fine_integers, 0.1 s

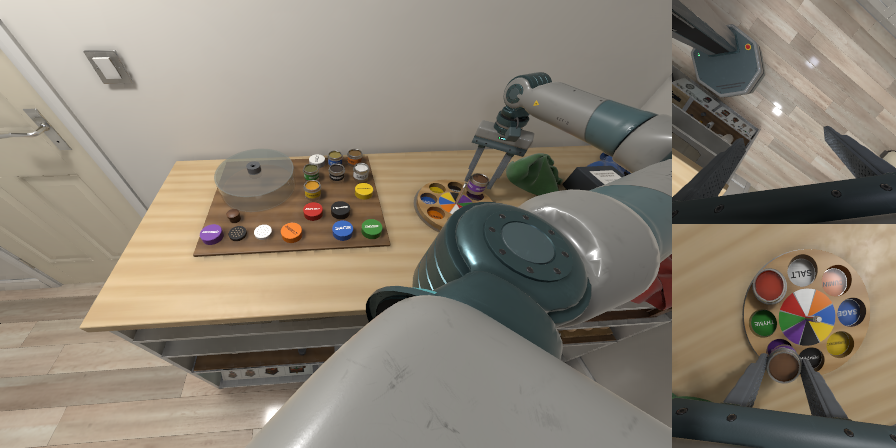R 156 -816 73, 0 1 -100, 99 13 0, 54. L 378 422 273, 0 0 -100, 0 100 0, 128. Base. Head -51 49. Camera 101 -62 574, 42 -51 -75, -77 -64 0
15642,-81569,7325,-20706,-23600,-81,5407,37833,42208,27309,17,-31404,-1,12800,0,0,0,-8815,8483

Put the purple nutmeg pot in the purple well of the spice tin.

14748,-81222,7157,-20685,-23571,-27,4425,37840,42211,27268,18,-31408,13,12800,2,-1,-3,-8809,8482
